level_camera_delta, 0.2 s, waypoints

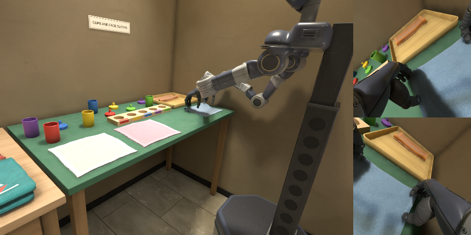R 278 367 1496, 0 100 -7, -77 5 64, 52, tips 15 13 125, 21 81 126, 4 80 125, -13 80 122, -28 83 109. L 149 367 1340, 7 100 0, 77 -5 -64, 52, tips 15 -13 124, 21 -80 125, 4 -80 125, -13 -81 121, -28 -83 110. Base. Camera 417, 2 33 94, 100 -7 0

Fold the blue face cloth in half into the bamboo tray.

R502501499500500500501t500500499i500500500m500500500r500499500l500499500 L502500499500500500499t500500500i500500500m500500500r500500500l500500500 B500500500
